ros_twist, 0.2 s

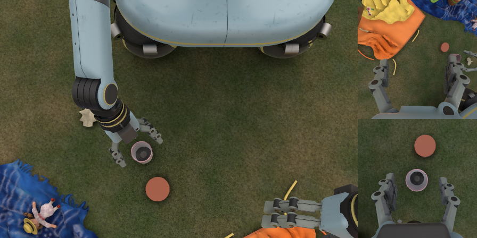R 433 -197 74, 34 27 -90, 63 -78 1, 84. L 603 104 258, 18 -39 -90, -38 -87 30, 104. Camera 560 -99 888, -24 0 -97, 0 100 0

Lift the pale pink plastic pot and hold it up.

right_twist: {linear: {x: 0.014, y: 0.014, z: -0.084}, angular: {x: 0.01, y: 0.02, z: 0.00}}
right_gripper: {position: 0.069}
left_twist: {linear: {x: 0.000, y: 0.000, z: 0.000}, angular: {x: 0.00, y: 0.00, z: 0.00}}
left_gripper: {position: 0.104}
